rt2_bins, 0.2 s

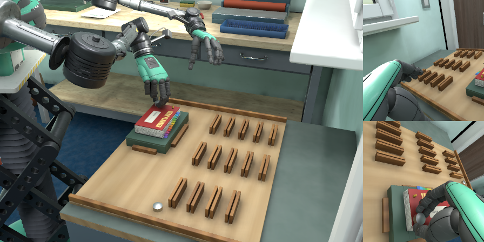R 428 -29 85, -3 -1 -100, 52 -85 -1, 16, tips 15 30 124, 24 61 125, 6 61 125, -10 42 58, -22 41 53. L 573 129 137, -14 -61 -78, -55 71 -45, 96, tips 15 12 123, 21 -106 124, 4 -106 125, -13 -107 122, -28 -104 102. Base. Camera 446 -974 580, 5 86 -52, 100 -6 0

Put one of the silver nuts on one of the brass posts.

0 128 129 128 124 120 128 209 128 126 128 128 130 128 128 130 128 128 128 128 128 128 128 128 128 128 128 128 128 0 128 128 128 128 128 128 128 128 128 128 128 128 128 128 128 128 128 128
